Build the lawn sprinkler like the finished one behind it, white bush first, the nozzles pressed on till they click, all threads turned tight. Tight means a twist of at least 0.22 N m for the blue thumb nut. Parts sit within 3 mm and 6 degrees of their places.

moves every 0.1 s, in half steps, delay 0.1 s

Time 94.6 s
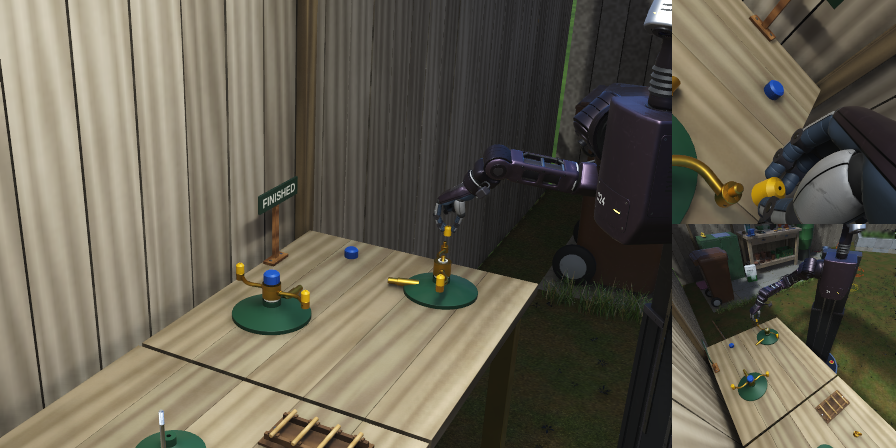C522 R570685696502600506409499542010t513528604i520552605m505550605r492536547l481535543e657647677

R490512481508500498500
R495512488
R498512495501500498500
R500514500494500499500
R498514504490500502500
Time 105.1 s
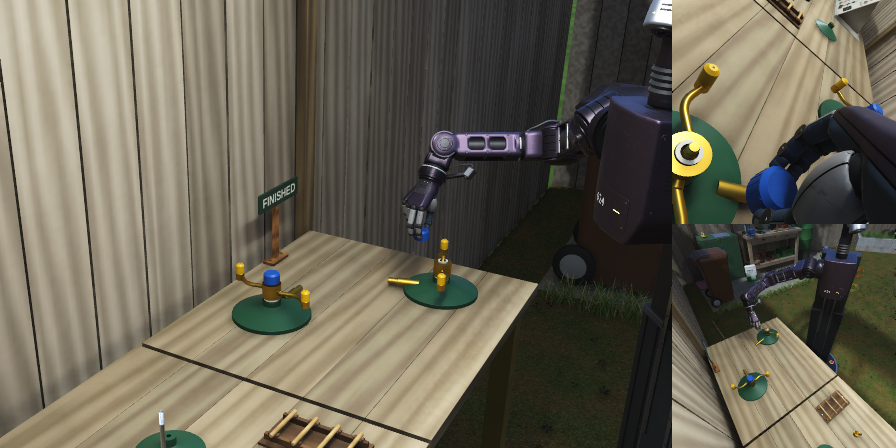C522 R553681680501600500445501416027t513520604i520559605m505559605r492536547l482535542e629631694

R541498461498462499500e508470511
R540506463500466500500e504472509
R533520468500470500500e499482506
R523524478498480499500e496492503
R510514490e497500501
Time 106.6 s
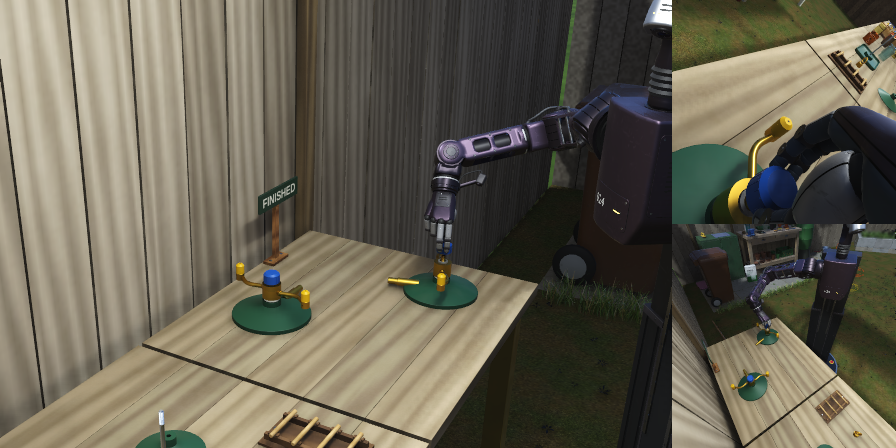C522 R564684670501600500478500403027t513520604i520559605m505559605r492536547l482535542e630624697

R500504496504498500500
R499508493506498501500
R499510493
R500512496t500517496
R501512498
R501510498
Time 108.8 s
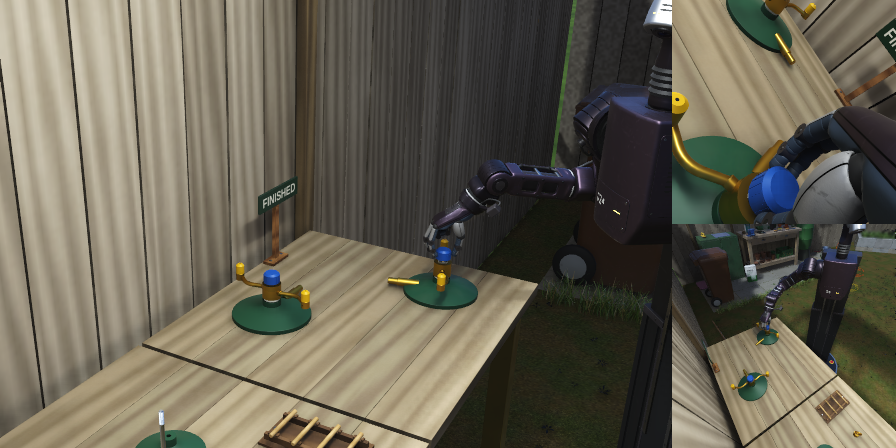C522 R565688669501600502401500514030t511518605i520561605m505562605r492536547l482535542e654648678

R499498502497530501500i499503500
R501500503498460499500i500501500e510444549
R502500501501408498500i500499500
R502500501500386500500i501500500m500500501r500500503l500499503
R500498500497386501500t501500500r500499503e456360595
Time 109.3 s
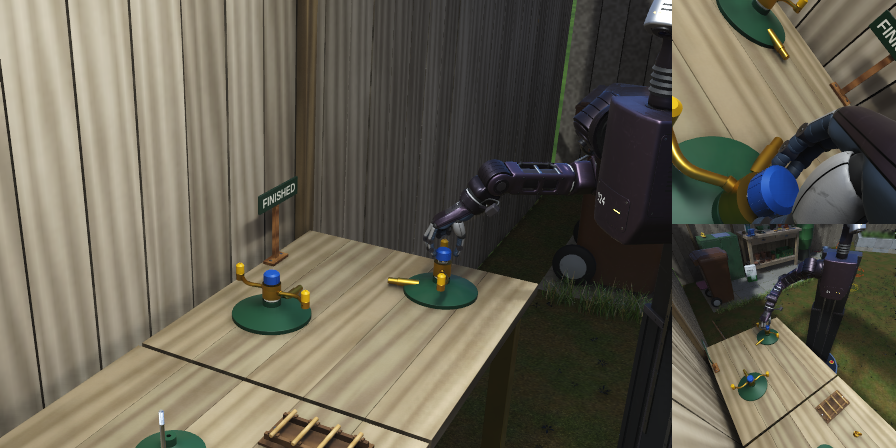C522 R565688669501600501400501499036t511514605i519563605m505563604r492536547l482535542e653644681

R496498500497392501500l500499502e441402564
R494498499500400500500m500499500r500500502l500500501e447476524
R496496498501402503500r500500502l500500501e448516504
R497498496499390502500
R499498497498388499500t501502500i500498500m500499500r500499505l501499505
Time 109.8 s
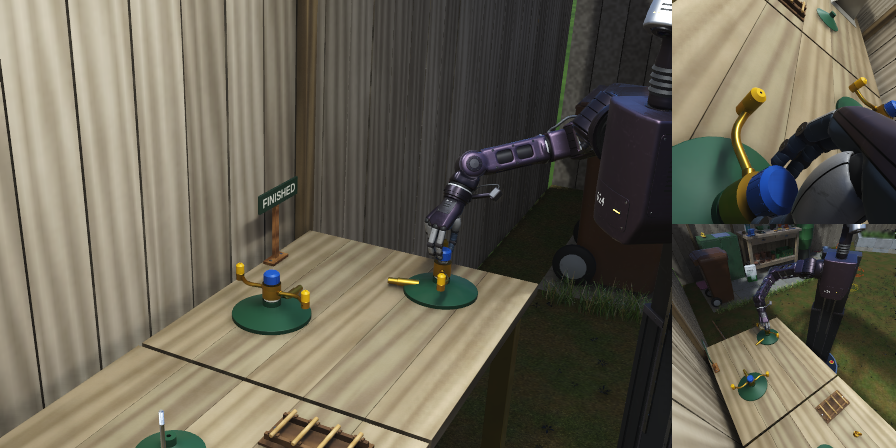C522 R565688670500600501441501420037t512514605i520564605m505563605r492535551l481534546e642627694

R497496501500424500500t501506499m500497499r500499504l501499504e429474514
R498498499500478500500t500504500i500496500m500496500
R502500496500546500500t500506499m500497499
R505500496500594500500t501511498i499494499m500495499r500500498l500500498
R505500498502616501500t502517496i499493499m500493498e598536473
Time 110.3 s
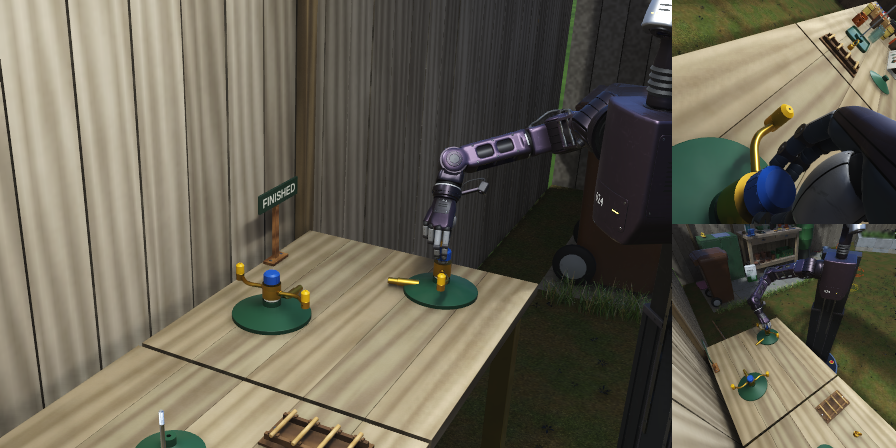C522 R564688670501600500459500409029t512518604i520560605m505560605r492534555l482533550e632625696

R502498496502618501500r500500497l501500498
R500498496501616503500t503515496i499491498m500489497l501501498
R500498496499614502500t503513497i499492498m499490497r500500498
R498498495499618502500t503511498i499493499m499493499r500500498l500500498e540614413
R497498496502624501500t502509498i499495499m500494499l500500499
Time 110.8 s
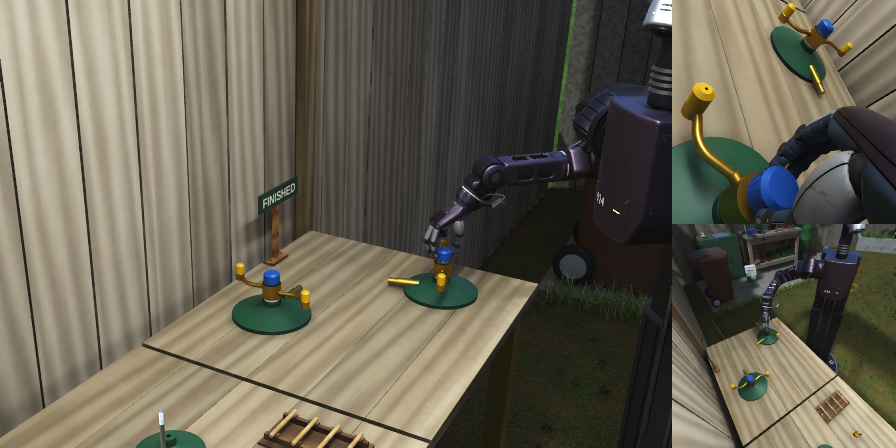C522 R565688669501600500401501486027t512521604i520560605m505560605r492534552l483534546e652637687

R497498496502596501500t501504499i500498499m500497499e489584431
R499498497502550501500t499500500i500500499m501500500r500500501l500500501e488526480
R500498500500482500500t500498500i500502500m500502500
R500498500500422500500t500497500i500503501m500503500
R501498498500392500500
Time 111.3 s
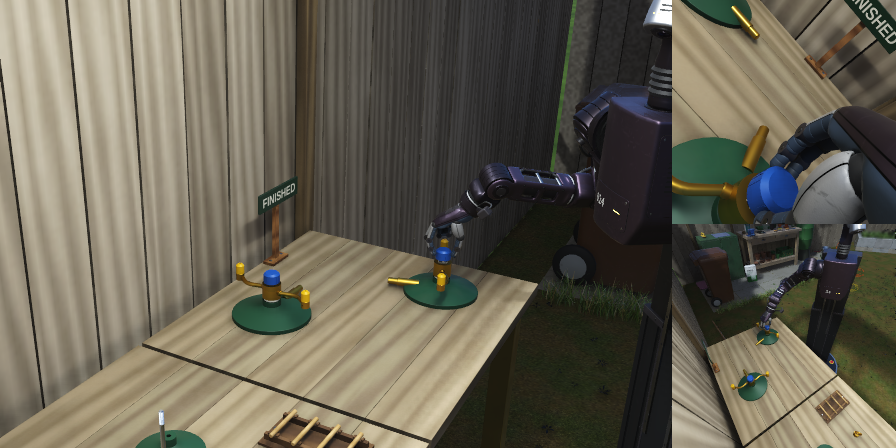C522 R565688669501600500403501524031t511518604i520562605m505562605r492534552l482533546e653651676

R500498500500388500500t500499500i500501500
R498500499500396500500t500499500m500499500r500500501l500500501e443378574
R496500500500402500500e446444537
R496498500499406502500m500499500e453508507
R497498496497398501500e442522503
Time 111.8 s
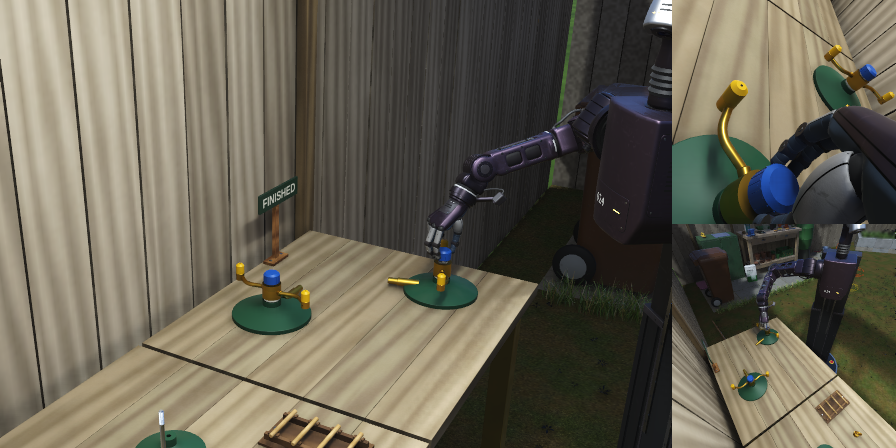C522 R565689670501600501422501437034t511517604i520563605m505563605r492534553l482533547e644624695

R500498496498386499500t501501500i500499500m500499500r500500502l500500502
R498496499500406500500t502502500r500500503l500499502
R497496501500448500500t502508499i500496500m500496499r500500501
R500500496500512500500t501503500i500498500m500498500r500500501
R503500495500574500500t501509498i499495499m500495498r500500499l501500499
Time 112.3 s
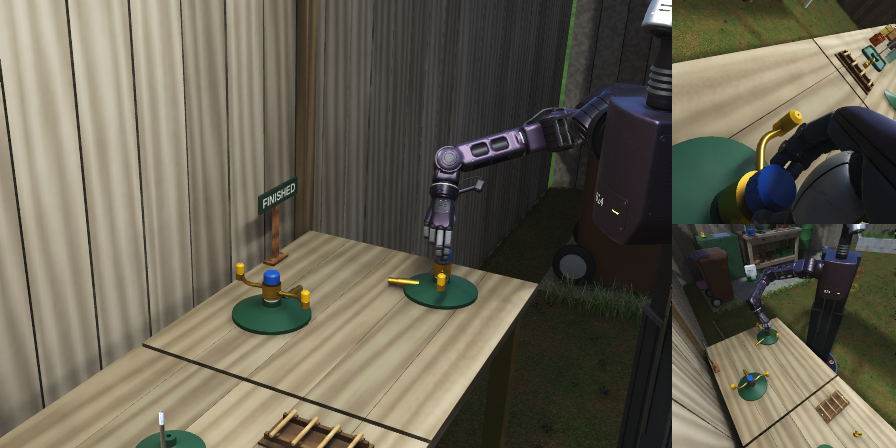C522 R564688670500600500480500402030t513519604i520562605m505562605r492534555l482533549e629624697

R505500496500608500500t501515496i499492498m500493498r500500497l501500498e595536476
R504498497502614501500t502517496m500493498
R502498496502612501500i499491498m500492498l501500498
R501498494501614503500t504515496m500491497r500500498l501500498
R501498494501616503500m500491498r500500498e554598425
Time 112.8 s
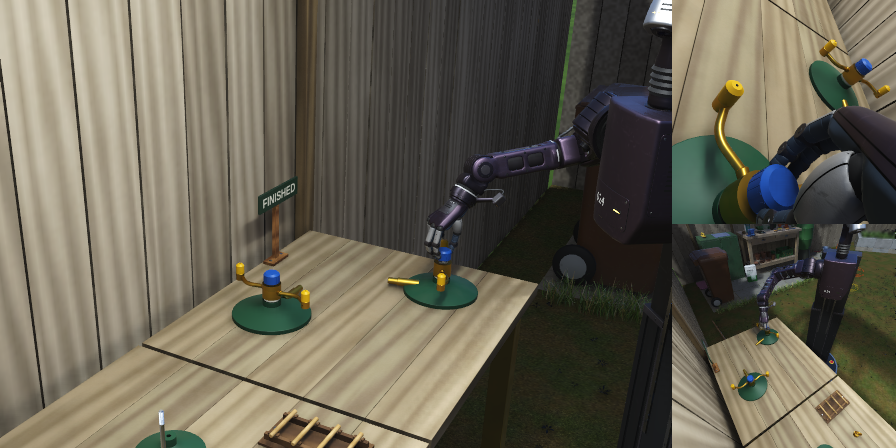C522 R565689670501600501411502455026t511521604i520560605m505560605r492534552l483533547e647631692

R498498495501622503500t504512497i499493499m500492498r500500498l500500498
R498496495499614502500t503508498i499495499m500495499e501610410
R498496495499578502500t500502500i500498500m500499500r500500501l500500501e488560450
R497496496501538503500t499499500i500501500m500501500
Rt500497500i500503500m500503500e496500503
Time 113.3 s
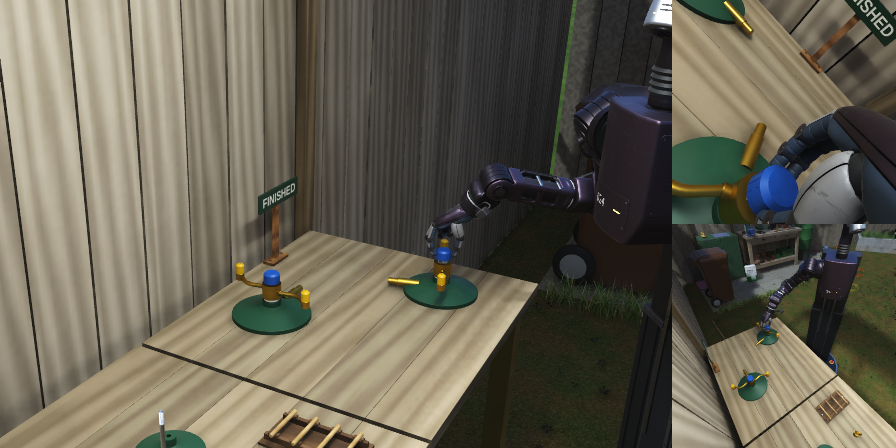C522 R565689669500600500408500538028t510520604i520561605m506561605r492533551l483533546e653654673

R499498497
hold
Rt501498500i500499500
Rt501498500i500499500r500500502l500500501
R500500500501470498500t502498500i500501500r500500503l500500502
R500500500501422498500i500501500l500500503
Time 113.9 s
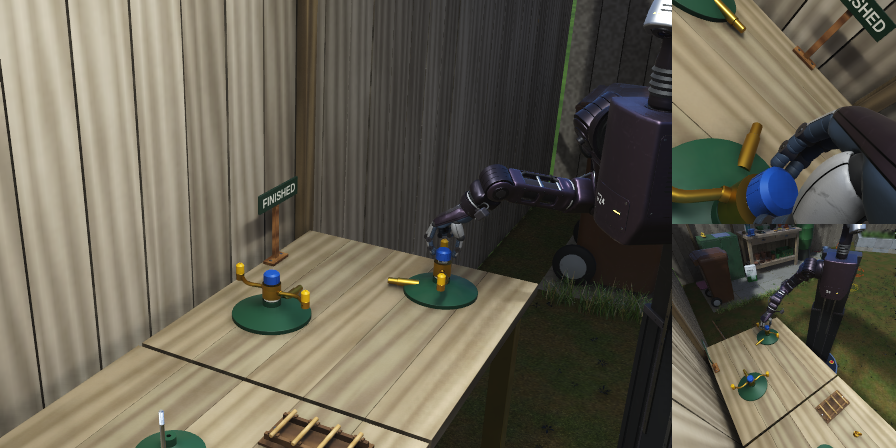C522 R565688669500600500408500539034t511516604i520563605m506564605r492533553l482533547e652654673

R500500500500392500500
R500500500497388501500r500500501
R498498499498394499500e443376576
R496498500500402500500e443440540
R496498500500406500500t500499501e456510506
